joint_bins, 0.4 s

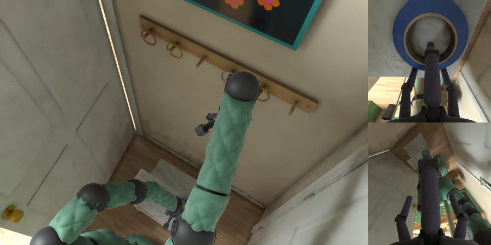R joints -22 41 -9 40 -21 114 14, 563 -129 1433, 0 0 -100, 0 -100 0, 102. L joints -6 91 41 37 -58 24 92, 434 -24 516, -1 0 -100, 50 -86 0, 65. Torso joints 296. Camera 165 -216 2233, 40 24 -88, 54 -84 2

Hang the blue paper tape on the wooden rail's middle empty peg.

128 128 128 128 128 128 128 255 128 129 127 128 129 128 127 62 128
